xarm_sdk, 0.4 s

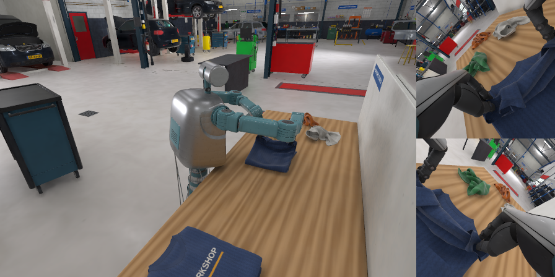R 570 -230 914, -3 -2 -100, 76 65 -3, 2, tips 14 32 125, 21 47 125, 4 50 126. L 449 -69 912, -3 -2 -100, -84 -55 4, 1, tips 15 -34 125, 21 -50 125, 4 -50 126. Base. Camera -458 -1232 1623, 36 82 -45, 91 -41 -3
right.set_servo_cartesian([570.1, -229.5, 913.8, -178.1, -0.4, 130.7])
right.set_gripper_position(15)
right.move_thumb(14.2, 31.9, 125.0)
right.move_index(21.5, 47.3, 124.7)
right.move_middle(4.1, 49.9, 126.1)
left.set_servo_cartesian([449.3, -68.9, 912.2, 177.9, -0.3, -56.7])
left.set_gripper_position(7)
left.move_thumb(14.7, -34.0, 125.0)
left.move_index(21.0, -49.5, 125.4)
left.move_middle(4.0, -50.0, 125.9)
base.move(0.0, 0.0, 0.0)

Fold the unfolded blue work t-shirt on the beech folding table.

right.set_servo_cartesian([585.4, -218.7, 893.8, -169.5, 0.1, 130.7])
right.set_gripper_position(0)
right.move_thumb(20.2, 74.9, 103.8)
right.move_index(17.1, 22.6, 110.7)
right.move_middle(5.2, 34.9, 117.3)
left.set_servo_cartesian([460.7, -60.6, 892.9, 169.4, -0.3, -57.1])
left.set_gripper_position(0)
left.move_thumb(20.7, -75.7, 103.5)
left.move_index(18.1, -23.7, 111.3)
left.move_middle(5.2, -35.5, 117.6)
base.move(-0.1, 0.0, 0.0)
